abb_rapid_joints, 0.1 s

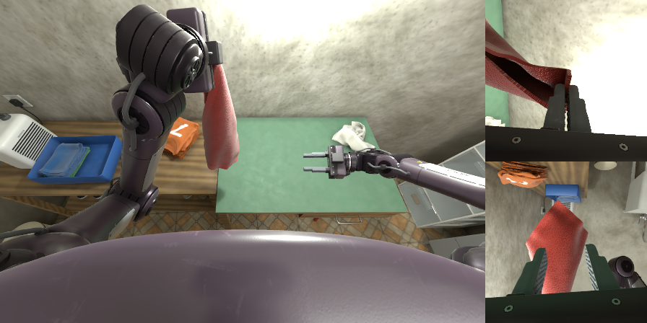R joints 51 69 -94 82 -8 61 32, 450 -238 273, 14 96 -26, -98 11 -14, 42. L joints 36 9 -30 135 -1 -107 -55, 504 69 636, 86 -9 -50, 50 5 86, 3. Torso joints 920. Base. Head 0 60. Camera 122 -2 854, 50 0 -87, 0 -100 0
T_ROB_R: MoveAbsJ [50.6,69.0,-93.8,82.1,-8.1,60.5,32.3], vmax, fine, tool0;
T_ROB_R: g_MoveTo 42.5;
T_ROB_L: MoveAbsJ [36.2,9.3,-30.4,135.0,-0.6,-106.9,-55.0], vmax, fine, tool0;
T_ROB_L: g_MoveTo 2.6;
Set_torso [920.1];
Set_base [0.0,0.0,0.0];
Set_head [-0.1,60.1];

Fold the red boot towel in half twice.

T_ROB_R: MoveAbsJ [50.6,68.9,-93.8,82.2,-8.1,60.5,32.3], vmax, fine, tool0;
T_ROB_L: MoveAbsJ [36.1,9.3,-30.3,135.0,-0.5,-106.9,-55.1], vmax, fine, tool0;
T_ROB_L: g_MoveTo 0.4;
Set_base [-6.2,-52.3,-0.1];
Set_head [0.0,60.0];
